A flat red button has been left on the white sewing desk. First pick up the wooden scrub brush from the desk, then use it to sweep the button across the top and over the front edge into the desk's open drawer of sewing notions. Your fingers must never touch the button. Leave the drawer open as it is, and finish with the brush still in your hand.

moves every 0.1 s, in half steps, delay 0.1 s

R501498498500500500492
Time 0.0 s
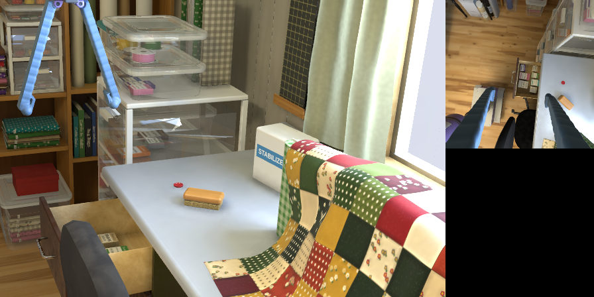C520 R412617634500600499590501543190e373450554

R507502501500502500500
R520506504502504501492
R539516509502508501500
R561524514504512501492
R577534520504516501500
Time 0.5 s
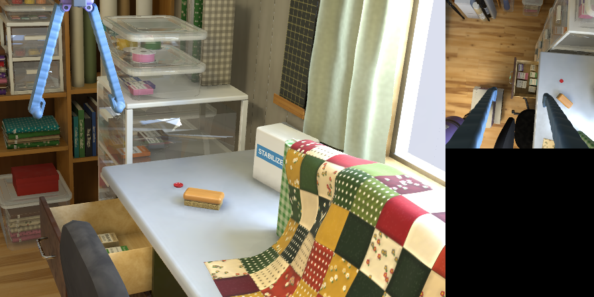C520 R418620636499600500592501538170e377452556

R592538521506520499492
R599542525506522499500
R599542525508522499493
R599542525507520498500
R597540523507520498500
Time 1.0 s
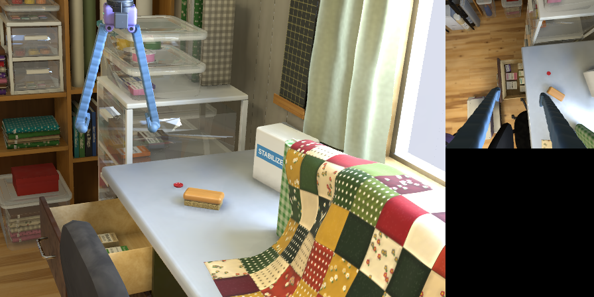C520 R443631642497600505598502520152e393463563

R599544525508522496500
R599544525508522496500
R597544523508522496500
R598546526508522496500
R593548525507520495500
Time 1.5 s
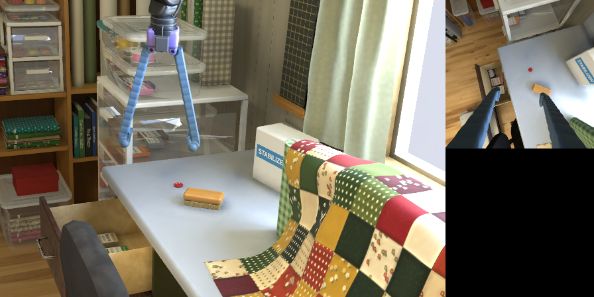C520 R469644649497599510600502501152e411477569

R589546521508520494500
R582548521508518494500
R576548518507518495500
R563550518507516495500
R550548515507514495500
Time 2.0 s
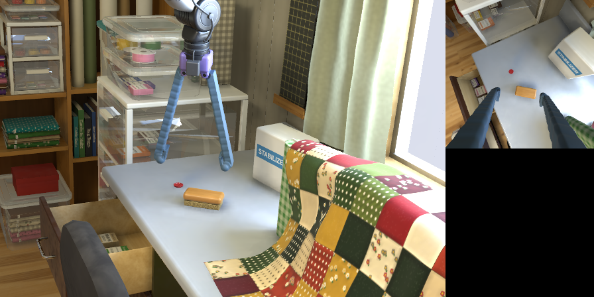C520 R491657654501599514599502483152e425493574

R532538508507512495500
R517528504
R506514502503504497500
R500504500
hold
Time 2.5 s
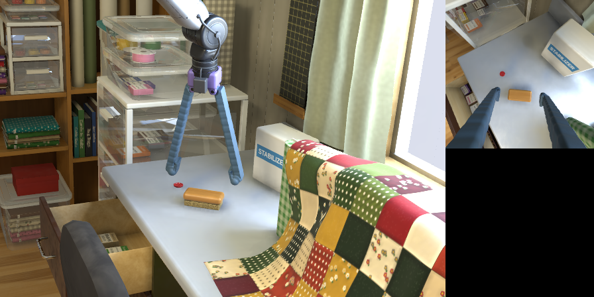C520 R497666656504599517597501476152e430501576

hold
hold
hold
hold
R498494499
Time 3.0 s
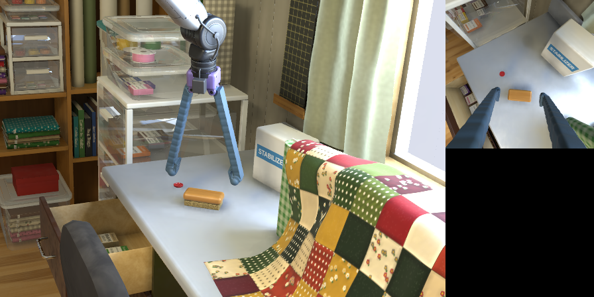C520 R497666656504598517597500476152e430500576

hold
hold
hold
R503512500500498500500
R503528500
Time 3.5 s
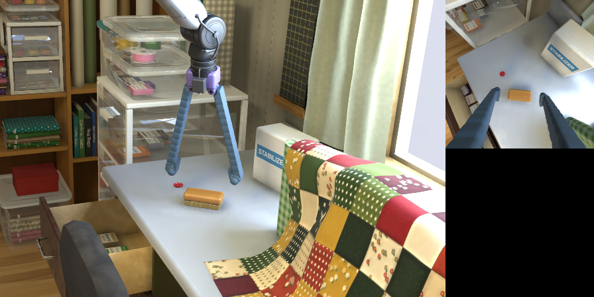C520 R497666656504598517597500476152e429500575

R503544500500498500500
R502548501500496500500
R502544501
R503538500
R501524498
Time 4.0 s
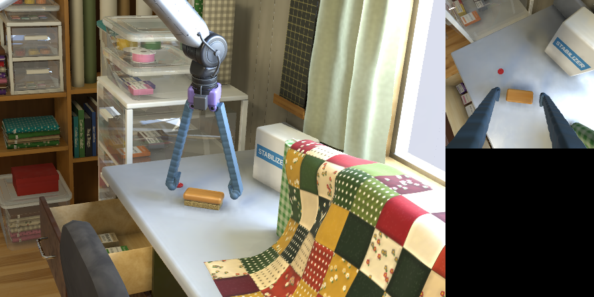C520 R498678656503599516598500478152e433507578

R500514500
R500506500
hold
hold
R498498499500500500460
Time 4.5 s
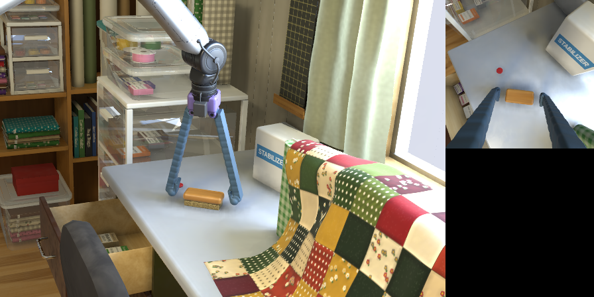C520 R498681656504599517598500478152e434510579

R498500499500500500460
R500498500500500500460
R501496498500500500460
R501498498500500500460
R498498499500500500490
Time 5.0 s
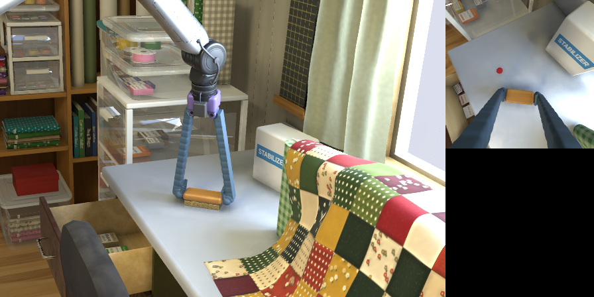C520 R498681656504599517598500478110e434510579

R500498500500500500490
R500498500500500500490
hold
hold
hold
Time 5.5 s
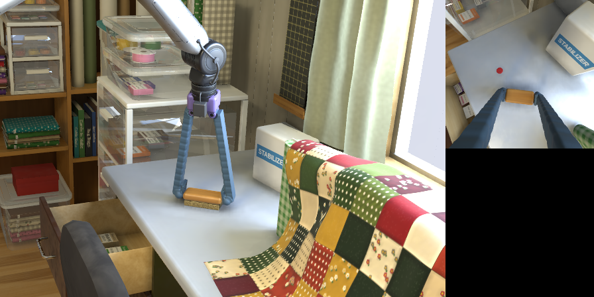C520 R498681656504599517598500478109e434510579

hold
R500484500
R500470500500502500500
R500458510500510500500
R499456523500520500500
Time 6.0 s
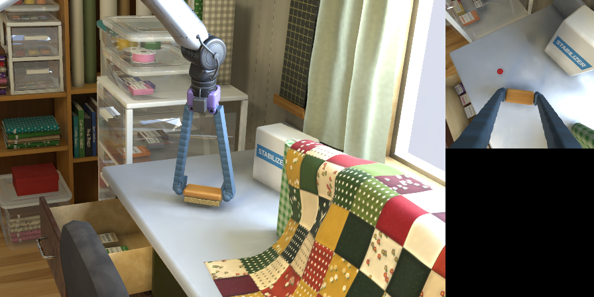C520 R498677656504598517597500477109e433508578

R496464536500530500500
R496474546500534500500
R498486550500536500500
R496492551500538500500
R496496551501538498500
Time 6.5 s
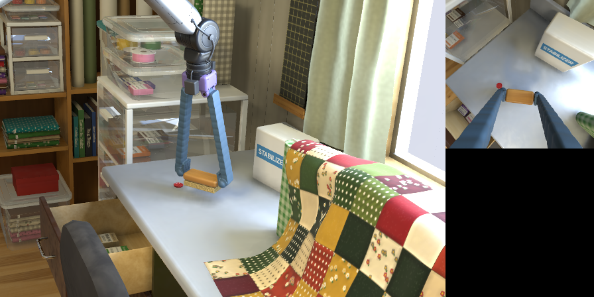C520 R497671668508599514586500449102e428508583

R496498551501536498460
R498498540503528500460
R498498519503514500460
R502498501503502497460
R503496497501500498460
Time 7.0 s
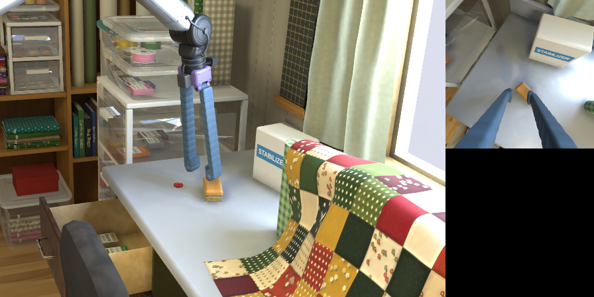C520 R496671677511599512572500430053e424515591

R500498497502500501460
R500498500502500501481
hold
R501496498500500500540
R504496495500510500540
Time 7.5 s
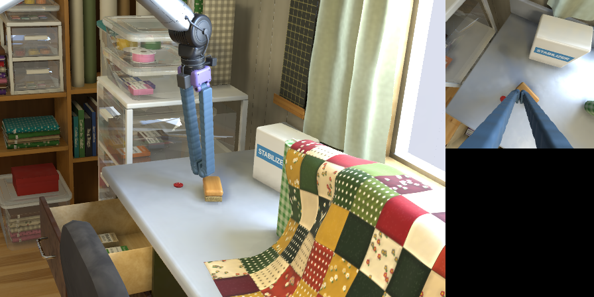C520 R496671677511599512572500430001e424514590

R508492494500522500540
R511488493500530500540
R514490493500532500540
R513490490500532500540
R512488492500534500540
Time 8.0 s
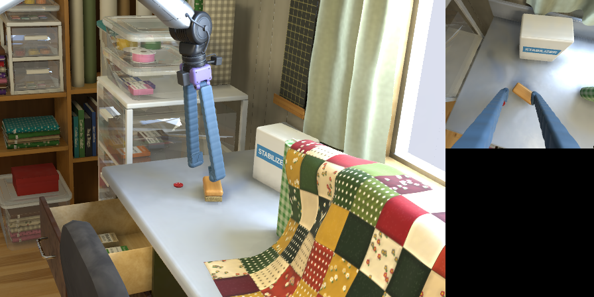C520 R499669676514599509554501416095e424514591

R514488493500534500540
R514490493498532499529
R512490492500532497500
R511488493501532498500
R511490493500530500500
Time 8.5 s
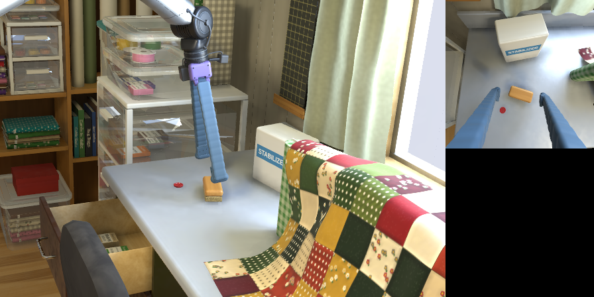C520 R502667674517598505525500403152e424516592

R511490493500526500500
R507494495498518499500
hold
hold
hold
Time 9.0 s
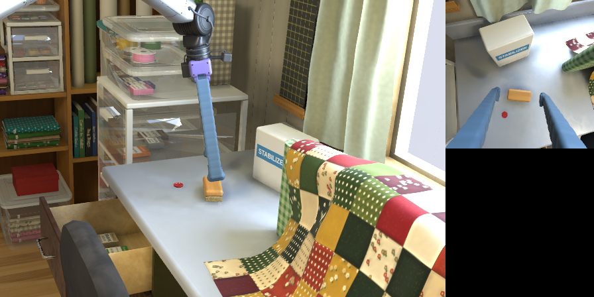C520 R504666673517598501509500400152e424519593

hold
hold
R501508498
R500518497
R500532497502498501500
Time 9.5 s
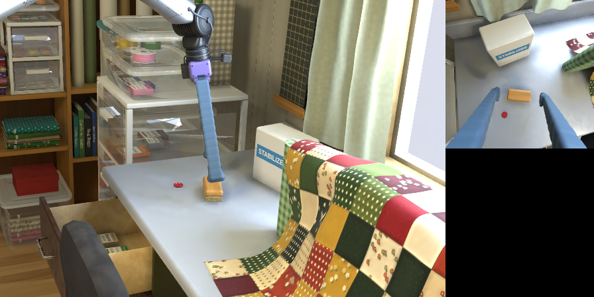C520 R504667673518598501509500400152e424519593

R498538499
R501538498
R500536500
R500530500
R500522500
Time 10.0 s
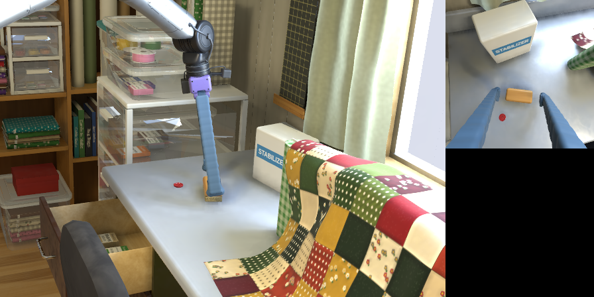C520 R504677673517599502510500400152e426524594

R501516498
R500510497
R500504497
hold
R500498500
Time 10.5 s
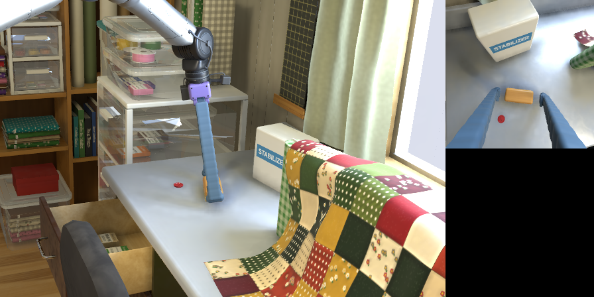C520 R504681672517599502510500400152e426526595

R500498500500500500460
R500498500500500500460
R500496500500500500460
R501496498500500500460
R501498498500500500490
R501498498500500500490
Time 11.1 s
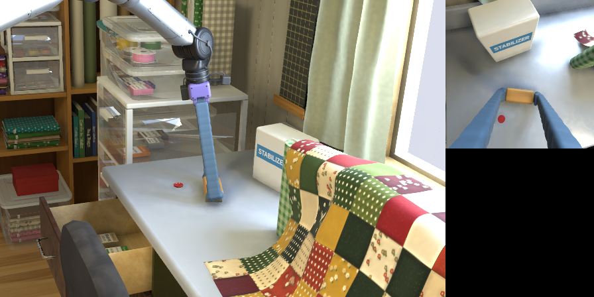C520 R504681672517599502510500400109e426527595

R500498500500500500490
hold
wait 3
R501486498
R500472500500498500500
R496460505500494500500
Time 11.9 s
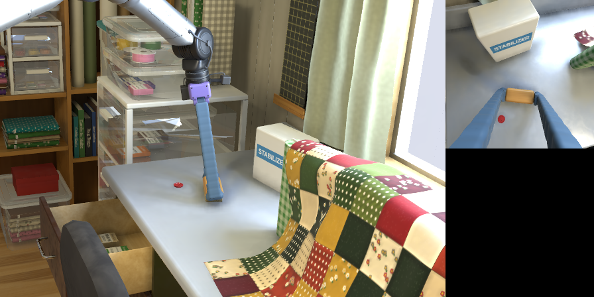C520 R504681673517598502510500400109e426526595

R491458514500488500500
R486462530499482502500
R480470546499476502500
R474486559500472500500
R473498564501472498500
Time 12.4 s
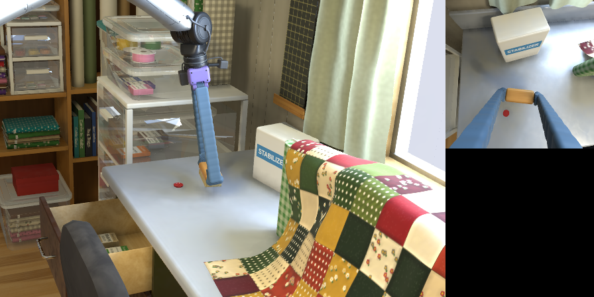C520 R500671681516599504526500403109e423525597

R475510555501474498500
R483520543503480500500
R490520525503488500500
R494514513
hold
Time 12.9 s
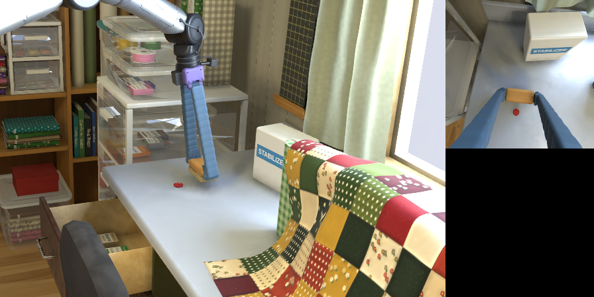C520 R495675692516599507542499409109e421532602

hold
R501496498
hold
hold
hold
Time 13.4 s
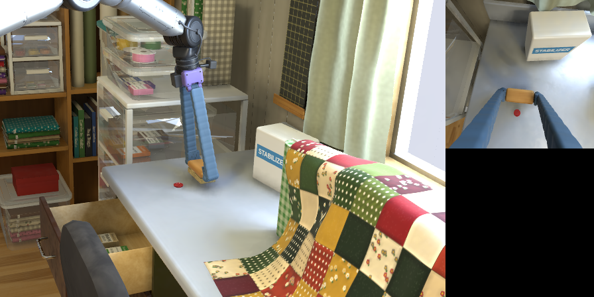C520 R495676693516598507543500410109e421533602

hold
R501496498
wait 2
R494506498
R488518495
R479522491
R473518488
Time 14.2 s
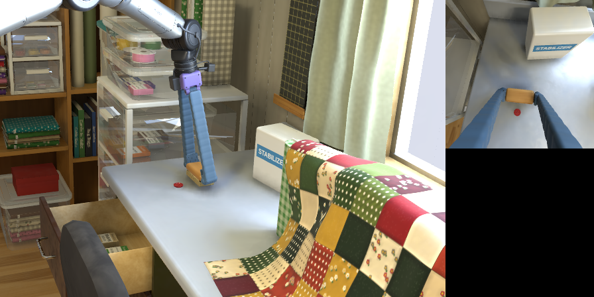C520 R493679692516598507543500409109e421533602

R467506483
R463500482
R455496479
R449496474
R445496473
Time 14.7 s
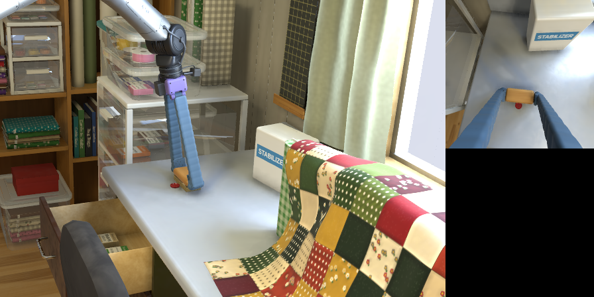C520 R483681688516598508543500410109e416523601

R440496469
R439496470
R439496470
R439498470
R440496472
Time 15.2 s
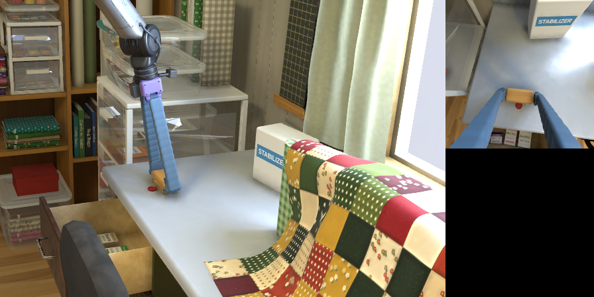C520 R467681680517598508543500409109e408509599

R440496469
R440498469
R439496470
R439496470
R442496470
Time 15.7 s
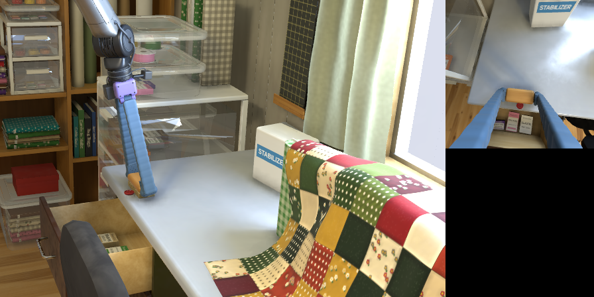C520 R451681672517598508543500410109e399499597

R446496474
R457492480
R467482483
R477464487
R486448491
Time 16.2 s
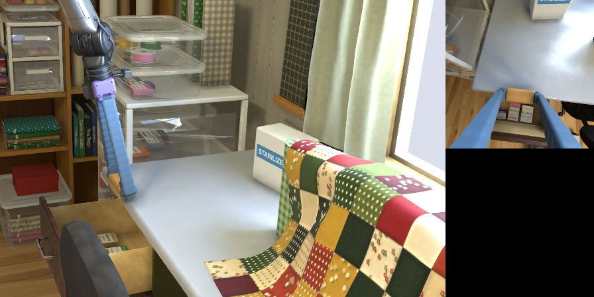C520 R439679667517598508543500409109e392492596

R494440495
R500444497
R501456498
R503470500
R501484498
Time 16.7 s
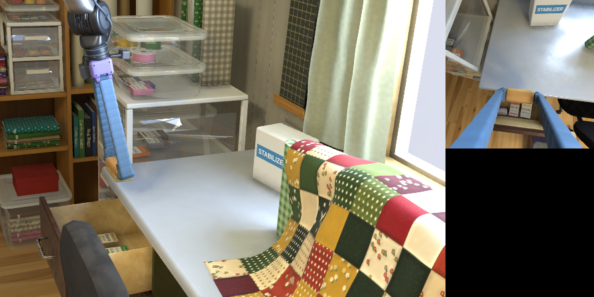C520 R437666666516598508543500409109e389484590

hold
hold
hold
hold
hold
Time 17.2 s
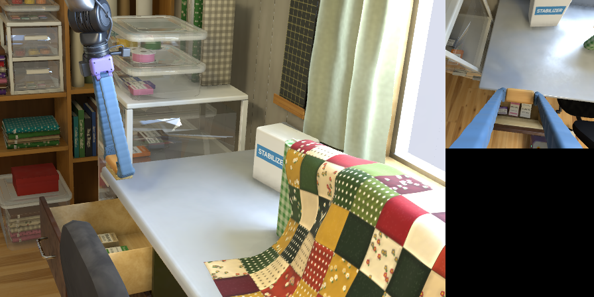C520 R437665666516598507542500409109e389483589

hold
hold
hold
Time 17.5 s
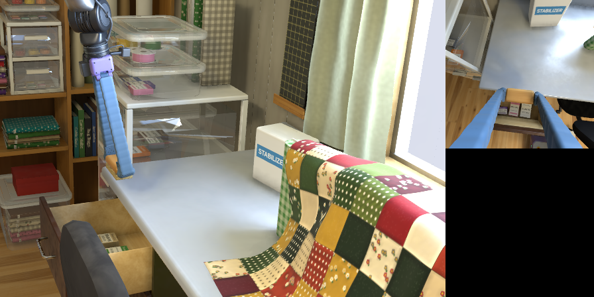C520 R437665666516598507542500409109e389483589

hold
hold
R500496500
done
